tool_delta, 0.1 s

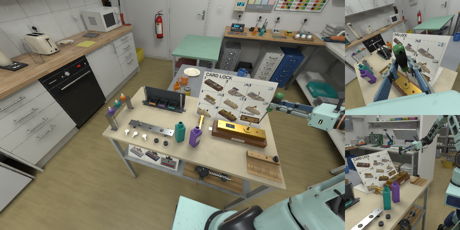R 481 401 437, -51 34 79, 84 1 54, 33. Base. Camera 681, 0 73 68, 100 0 0

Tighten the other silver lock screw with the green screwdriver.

R480524480510501496467 B500500500
